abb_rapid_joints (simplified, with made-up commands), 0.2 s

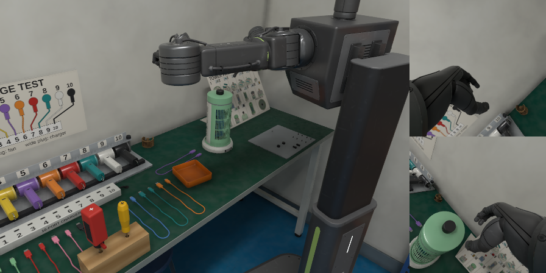R joints 79 22 -87 100 46 -63 58, 548 52 1156, 8 7 -99, 87 48 10, 45, tips 13 10 104, 20 67 105, 6 68 105, -8 33 55, -18 33 50. L joints 78 97 -84 130 33 -43 66, 487 387 1229, 42 4 -91, -90 -8 -42, 23, tips 13 -15 104, 13 -64 105, 6 -37 62, -8 -33 55, -18 -33 50. Torso joints 916. Base. Camera -588 836 1582, 76 -45 -48, -50 -87 2
T_ROB_R: MoveAbsJ [79.5,22.0,-86.9,99.9,45.7,-63.1,57.6], v10, fine, tool0;
T_ROB_R: g_MoveTo 44.6;
T_ROB_R: Set_thumb [12.9,10.5,104.5];
T_ROB_R: Set_index [19.7,67.4,105.5];
T_ROB_R: Set_middle [5.6,68.0,105.4];
T_ROB_R: Set_ring [-7.9,33.4,55.4];
T_ROB_R: Set_little [-17.6,32.5,50.0];
T_ROB_L: MoveAbsJ [78.0,96.7,-84.3,130.0,32.9,-42.9,65.7], v10, fine, tool0;
T_ROB_L: g_MoveTo 23.1;
T_ROB_L: Set_thumb [12.5,-14.6,104.4];
T_ROB_L: Set_index [12.6,-63.9,105.2];
T_ROB_L: Set_middle [5.6,-36.6,62.1];
T_ROB_L: Set_ring [-8.4,-33.5,55.3];
T_ROB_L: Set_little [-17.9,-32.6,49.8];
Set_torso [915.9];
Set_base [0.0,0.0,0.0];

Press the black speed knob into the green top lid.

T_ROB_R: MoveAbsJ [80.1,34.9,-83.9,109.1,45.5,-57.4,53.5], v300, fine, tool0;
T_ROB_R: g_MoveTo 45.0;
T_ROB_R: Set_thumb [12.5,9.7,104.5];
T_ROB_R: Set_index [19.7,68.1,105.4];
T_ROB_R: Set_middle [5.5,68.8,105.4];
T_ROB_R: Set_little [-17.4,32.6,50.1];
T_ROB_L: MoveAbsJ [78.0,96.7,-84.3,130.0,32.9,-42.8,65.7], v10, fine, tool0;
T_ROB_L: g_MoveTo 23.4;
T_ROB_L: Set_thumb [12.4,-14.7,104.4];
T_ROB_L: Set_index [12.6,-64.4,105.0];
T_ROB_L: Set_middle [5.6,-36.9,61.8];
T_ROB_L: Set_ring [-8.4,-33.4,55.3];
T_ROB_L: Set_little [-17.4,-32.4,49.3];
